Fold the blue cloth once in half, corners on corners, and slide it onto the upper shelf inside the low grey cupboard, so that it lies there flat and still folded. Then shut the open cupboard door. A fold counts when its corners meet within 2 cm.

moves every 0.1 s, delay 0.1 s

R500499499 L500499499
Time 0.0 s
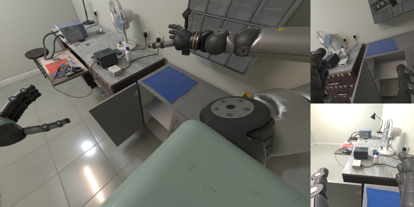C550 R511549385426518564564491576126t500425645i523574647m500574647r477574647e620519290 L409574308554508583573543448126t500576645i523426647m500426647r477426647e384599180

R500504500496500500500t500503500i500496500m500496500r500496500
R500511502491501501500t500507500i500493500m500493500r500493500
R500517504486503502500t500510500i500491500m500491500r500491500
R500521506483503501500t500510500i500490500m500490500r500490500
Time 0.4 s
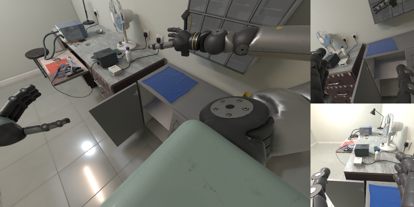C550 R510552386426523563565498576121t500430646i523568647m500568647r477568647e620519291 L409574308554508583573543448126t500576645i523426647m500426647r477426647e384599181

R500523506482504501500t500509500i500490500m500490500r500490500
R499523506482505501500t500507499i500489499m500489499r500489499
R500523506482505501500t500506499i500489499m500489499r500489499
R500523505482505501500t500506500i500489500m500489500r500489500
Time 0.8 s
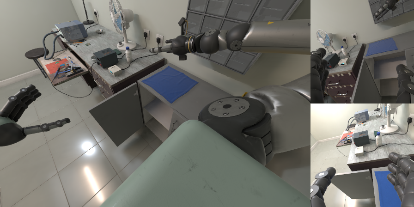C550 R510564390430540559570523568095t500441645i523553646m500553646r477553646e617516299 L409574308554508583573543448126t500576645i523426647m500426647r477426647e384599180

R501522504483506501500t500507499i500490500m500490500r500490500
R501523503483507500500t500508499i500489500m500489500r500489500
R502522502483508500500t500509500i500489500m500489500r500489500
R503522500483508500500t500510500i500488500m500488500r500488500
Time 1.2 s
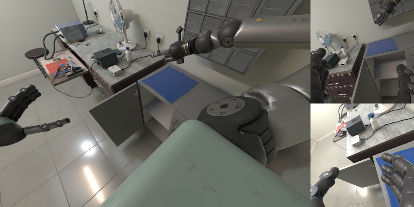C550 R511575392435554553575539553074t500449645i523540646m500540646r477540646e614516306 L409574308554509583573543448126t500576645i523426647m500426647r477426647e384599180

R504523499483508499500t500510500i500488500m500488500r500488500
R504522498484508499500t500510500i500488500m500488500r500488500
R505522496484509499500t500510500i500495500m500495500r500495500
R506522495485510499500t500510500i500495500m500495500r500495500
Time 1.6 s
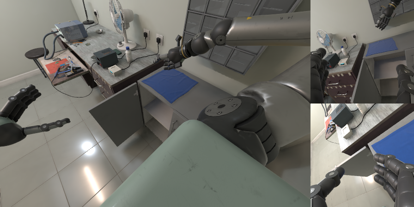C550 R512584391441565547580549534052t500458645i523528647m500528647r477528647e612516311 L409574308554509583573543448126t500576645i523426647m500426647r477426647e384599180

R507522494485511498500t500511500
R508523492485511498500t500505500i500499500m500499500r500499500
R508523491485511497500t500506499i500496499m500496499r500496499
R508522491486512497500t500501500i500499500m500499500r500499500
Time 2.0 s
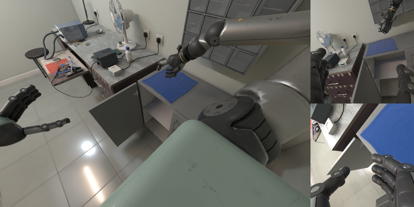C550 R516595389449577539585552509040t500467645i523525646m500525646r477525646e610517316 L409574308554509583573543448126t500576645i523426647m500426647r477426647e384599180

R509523490487513497500t500504500
R510523490488512497500t500503500i500499500m500499500r500499500
R510524489487513496500t500512497i500495499m500495499r500495499
R511524489488514495500t500501500i500501500m500501500r500501500
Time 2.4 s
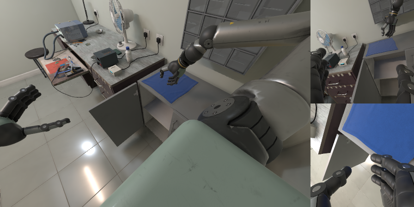C550 R519605385459586532586548483035t500471645i523524646m500524646r477524646e608519321 L409574308554509583573543448126t500576645i523426647m500426647r477426647e384599180

R511524488489514495500t500502500i500501500m500501500r500501500
R512524488489514495500t500498502i500503501m500503501r500503501
R513524487490515495500t500499501
R513525487490515495500
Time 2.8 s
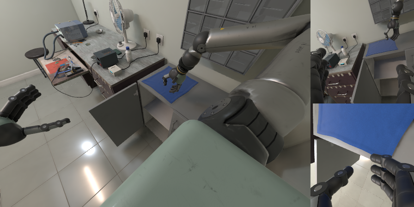C550 R525616380472593524583536457033t500474645i523524646m500524646r477524646e605523326 L409574308554509583573543448126t500576645i523426647m500426647r477426647e384599180

R512523487491514495500
R511521489493513494500
R509517490494511495500
R508514492495508496500
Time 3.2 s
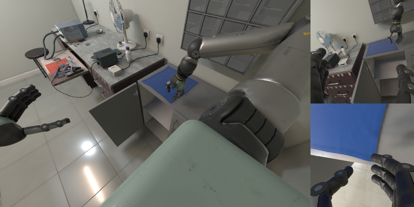C550 R530627375483597516574524437034t500474645i523525647m500525647r477525647e603528331 L409574308554509583573543448126t500576645i523426647m500426647r477426647e384599180

R506508495498505497500
hold
R501500498500501500500
R500499498
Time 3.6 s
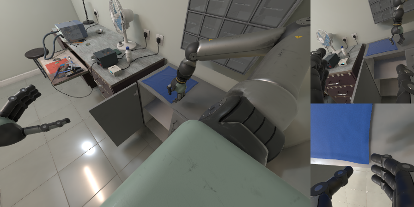C550 R532630374487598514570519431034t500474645i523525647m500525647r477525647e602531333 L409574308554509583573543448126t500576645i523426647m500426647r477426647e384599180

hold
R500503500499500499500
R499509501497501497500
R497514501496501496500
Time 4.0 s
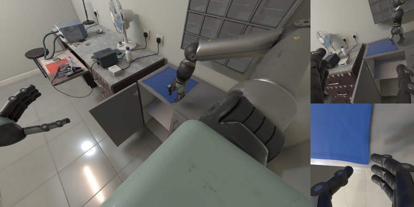C550 R531632374489599512570516430034t500474645i523525647m500525647r477525647e601535336 L409574308554508583573543448126t500576645i523426647m500426647r477426647e384599180

R497516502496502496500
R498515502496502496500
R499513501496501497500
R499508500498501498500
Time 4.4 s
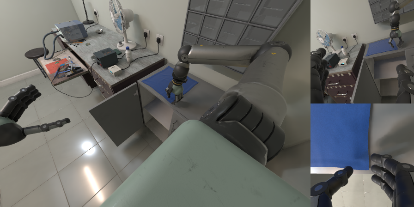C550 R530638375494600506569509428034t500474645i523525647m500525647r477525647e599548339 L409574308554509583573543448126t500576645i523426647m500426647r477426647e384599180

hold
hold
hold
hold
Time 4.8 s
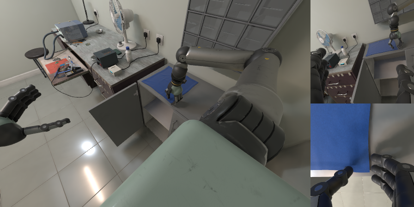C550 R530640375495600505568507427034t500474645i523525647m500525647r477525647e598553341 L409574308554508583573543448126t500576645i523426647m500426647r477426647e384599180

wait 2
R501498498
hold
R501499498
hold
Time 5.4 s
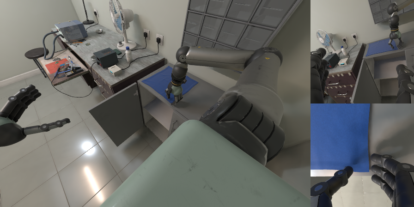C550 R530639375495600505568507427034t500474645i523525647m500525647r477525647e598553341 L409574308555509583573543448126t500576645i523426647m500426647r477426647e384599180

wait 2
R500500499
R500502499
R501502499
R501502499
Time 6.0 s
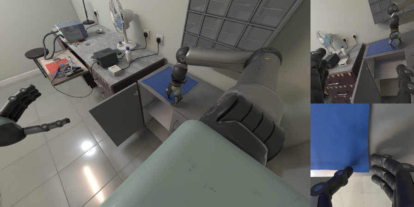C550 R530640375495600505568507427034t500474645i523525647m500525647r477525647e598553341 L409574308555508583573543448126t500576645i523426647m500426647r477426647e384599180

R500502499
R500502498
R500502498
R501502498
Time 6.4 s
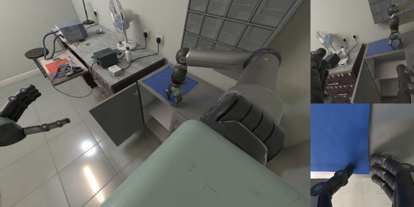C550 R530641375495600505568507427034t500474645i523525647m500525647r477525647e597554341 L409574308555509583573543448126t500576645i523426647m500426647r477426647e384599180

hold
Ri500501500m500501500r500501500
R500501499
Ri500502500m500502500r500502500
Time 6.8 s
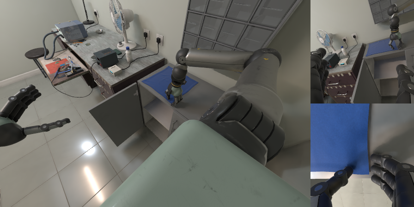C550 R530642375495600505568507427033t500473645i523524646m500524646r477524646e598554341 L409574308554508583573543448126t500576645i523426647m500426647r477426647e385599180

hold
Rt500502500i500499500m500499500r500499500
R500501500t500505500i500496500m500496500r500496500
R499501500501500501500t500505500
R498501501t500505500i500496501m500496501r500496501
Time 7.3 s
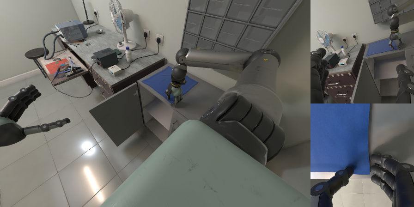C550 R530642375495600506568508427028t500477645i523522646m500522646r477522646e597554341 L409574308555508583573543448126t500576645i523426647m500426647r477426647e384599180

R498501501502500502500t500505500i500496501m500496501r500496501
R497502502t500505500i500496500m500496500r500496500
R497502501502500502500t500505500i500494500m500495500r500495500
R497502502503500503500t500505500i500494500m500495500r500495500
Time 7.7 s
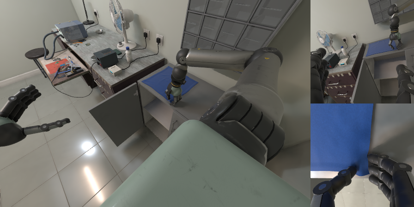C550 R529642376493599507568510428020t500481645i523519647m500519647r477519647e598553341 L409574308554508583573543448126t500576645i523426647m500426647r477426647e384599181

R498502501503500503500t500505500i500495500m500495500r500495500
R499502500503500504500t500505500i500495500m500495500r500495500
R498502501504500504500t500505500i500495500m500496500r500496500
Rt500505499i500496500m500496500r500496500
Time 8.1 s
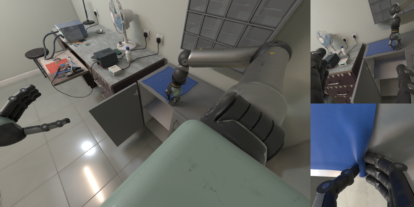C550 R528642377488598513568517428010t500486645i523511646m500513646r477512646e599546339 L409574308554508583573543448126t500576645i523426647m500426647r477426647e384599181

Rt500506499i500495500m500496500r500496500
Rt500506499i500495500m500495500r500496500
Rt500501499i500495500m500499500r500496500
Rt500501499i500495500r500496500
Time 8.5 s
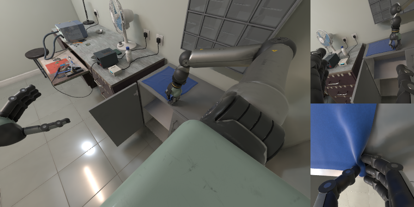C550 R528642377488598513568518428009t500487646i523507647m500514647r477508646e599545339 L409574308554508583573543448126t500576645i523426647m500426647r477426647e384599181

R500503499i500494500r500495500
Rm500499500r500495500
Rm500500501r500495500
Rt500508497i500496498m500497499r500498499
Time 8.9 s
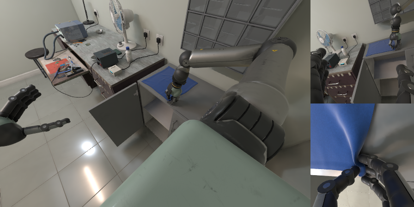C550 R528642377488598513567518428010t500486645i523502647m500514646r477503647e599545339 L409574308554508583573543448126t500576645i523426647m500426647r477426647e384599181

Rt500517493i500492496m500492498r500494497
R499497500501500502500t500524487i500488493m500487495r500491494
R498485502502500506500t500523487r500491495
R496470504504499509500t500519489i500492496m500487495
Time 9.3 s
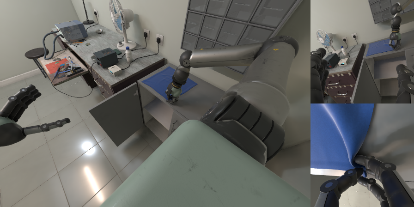C551 R528639377484598515567521429002t500495643i523493642m500514646r477494642e600539337 L409574308555509583573543448126t500576645i523426647m500426647r477426647e384599180

R495460506505499511500
R491459508505500513500i500497499
R487461513506500513500
R483465519506499513500 L500500499
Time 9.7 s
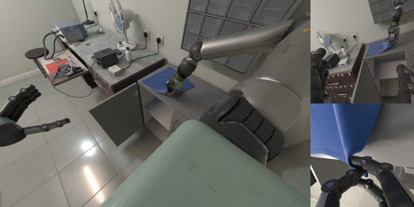C550 R524625381470593521563536431001t500496642i523490641m500515646r477492641e602525331 L409574308555508583573543448126t500576645i523426647m500426647r477426647e384599180

R479469523506499513500
R477474526506500512500
R475479527506500510500i500498499
R472486529505500508500
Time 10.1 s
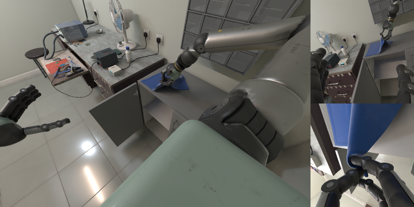C550 R515612392454584529556552436001t500496642i523491642m500515646r477491641e604524328 L409574308555509583573543448126t500576645i523426647m500426647r477426647e384599180

R471495530504500505500
R471503530
R474509528
R477514526500501499500e469579526
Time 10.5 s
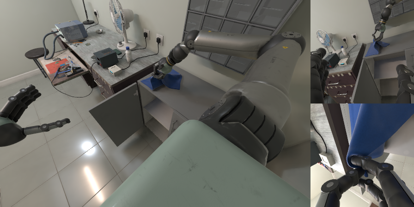C550 R502611405449580532552558438001t500496642i523490641m500515646r477491641e600541337 L409574308554509583573543448126t500576645i523426647m500426647r477426647e385599180

R477518524499501497500e458567524
R472520525499500495500e446552526
R474526523497500492500
R475528522496500489500
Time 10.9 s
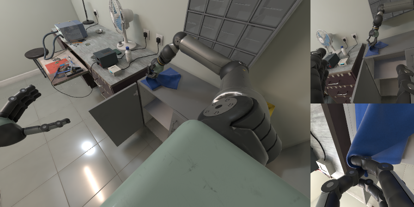C550 R492620417453583530555554436001t500496642i523490641m500515646r477491641e584569348 L409574308554509583573543448126t500576645i523426647m500426647r477426647e384599180

R479530518496501487500e442505521
R483529515496501486500e446493518
R488525513496501487500e449488515
R491519509497501490500e457488511
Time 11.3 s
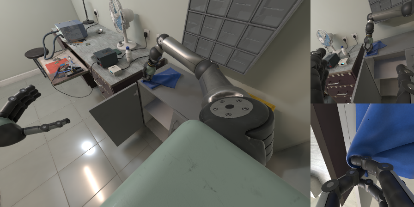C551 R484634424469592522563538432001t500497642i523490641m500515646r477491641e560573356 L409574308554509583574543448126t500576645i523426647m500426647r477426647e385599180

R495510506498501494500m500484495
hold
R501499499
R501499499501500500500
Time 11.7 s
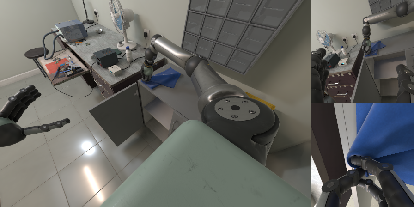C551 R482638426476595520565531430001t500497642i523490642m500516647r477491641e549570359 L409574308555508583573543448126t500576645i523426647m500426647r477426647e385599180

hold
R501497498
R506489493502500504500
R512479487503500507500
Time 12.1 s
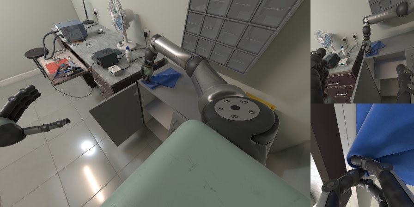C551 R483636426474594521564533431001t500497642i523490642m500516647r477491641e553570358 L409575308555508583574543448126t500576645i523426647m500426647r477426647e385599179

R519473482504500509500
R522470478504499511500
R524472476504499511500
R525476474504499510500
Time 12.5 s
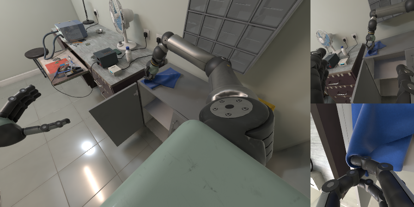C550 R490626419462589527560545434001t500497642i523490641m500515647r477491641e570569355 L409574308555508583573543448126t500576645i523426647m500426647r477426647e385599180

R526481472503499509500
R527485471502499507500
R524490473501499505500
R520494477500499504500
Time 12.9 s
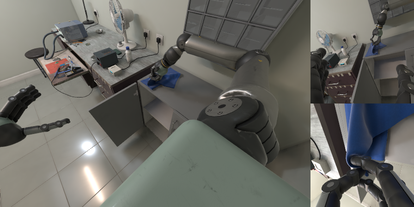C550 R501618407453583530555554437001t500497642i523490641m500515647r477491641e593557344 L409574308555508583573543448126t500576645i523426647m500426647r477426647e384599180

R512497486
R504498495500500501500
hold
hold
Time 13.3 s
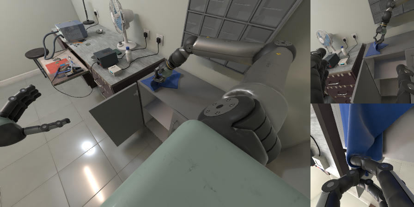C550 R505617403451582530554556437001t500497642i523490641m500515647r477491641e600547338 L409574308555509583573543448126t500576645i523426647m500426647r477426647e385599180

hold
hold
R493502507500500498500
R485507516499500496500
R479512521498500495500
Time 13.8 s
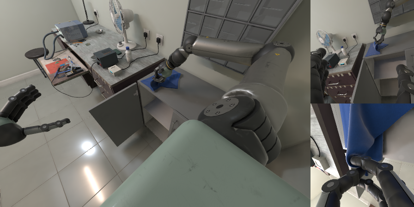C550 R503618406452583530555555437001t500497642i523490641m500515647r477491641e596554342 L409574308554508583573543448126t500576645i523426647m500426647r477426647e384599180

R478515522498501493500
R479519520497501491500
R480522517496500490500
R483523514496500490500e450515519
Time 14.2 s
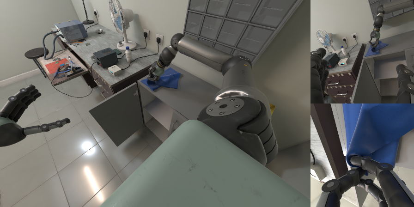C551 R495625414460588526559547434001t500497642i523489641m500516647r477491641e582566350 L409574308554509583573543448126t500576645i523426647m500426647r477426647e385599180

R484523513497501490500e454505516
R488519511498501491500e461498513
R490515508498500493500e468496509
R495507505
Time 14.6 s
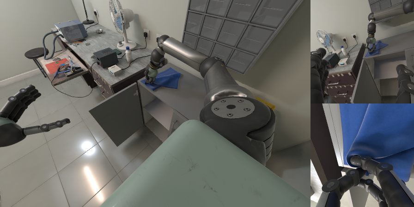C551 R489636420472594521564534431001t500498642i523489641m500516647r477491641e563569357 L409574308554509583574543448126t500576645i523426647m500426647r477426647e385599180

R499502501
R502499499501501499500
hold
hold
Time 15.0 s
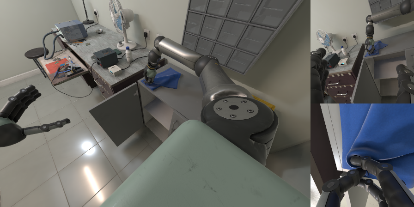C550 R488638421476595520565531431001t500498642i523489641m500516647r477491641e559569358 L409574308554509583573543448126t500576645i523426647m500426647r477426647e385599180

Rt500511494
Rt500486502
Rt500484503
Rt500484503
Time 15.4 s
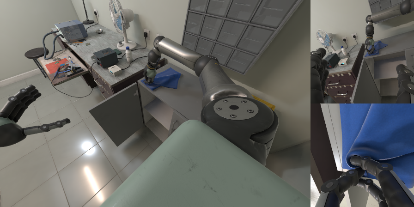C550 R488638421476595520565531431002t500493642i523489641m500512647r477491641e559569358 L409574308555509583573543448126t500576645i523426647m500426647r477426647e385599180

Rt500483503
Rt500483502
Rt500483501
Rt500484499
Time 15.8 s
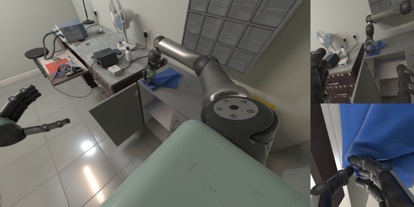C550 R488638421476595520565531431010t500473646i523489641m500500642r477491641e559569358 L409574308555508583573543448126t500576645i523426647m500426647r477426647e385599180

Rt500487499
hold
hold
hold
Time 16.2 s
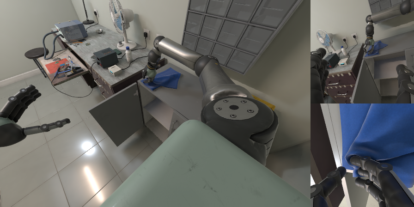C550 R488638421476595520565531431023t500459645i523489641m500500642r477491641e559569358 L409574308555508583573543448126t500576645i523426647m500426647r477426647e385599180

hold
R496499503
R492499509
R489499513
R488499514501500499500
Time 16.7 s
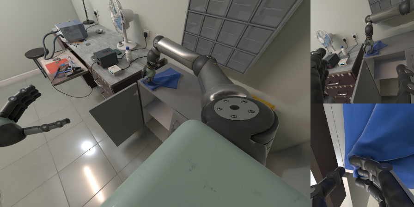C550 R486638423476595520565531431024t500458645i523489641m500500642r477491641e556569358 L409574308554509583573543448126t500576645i523426647m500426647r477426647e385599180

R487498515
R488495514502500500500
R491489512504501502500
R493484509505502503500
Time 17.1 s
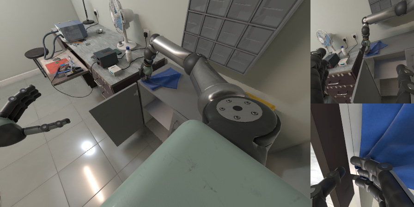C551 R481638430477595521565531431024t500458645i523489641m500500642r477491641e546567360 L409575308554509583573543448126t500576645i523426647m500426647r477426647e385599180

R496481505505502504500
R497478503505502505500
R498479502505502505500
R498481502505501505500
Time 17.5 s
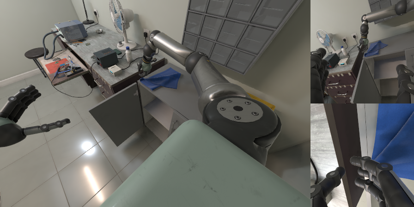C550 R479630433472592529561540432024t500458645i523489641m500500642r477491641e549566360 L409574308555508583573543448126t500576645i523426647m500426647r477426647e385599179

R499488501
hold
hold
hold
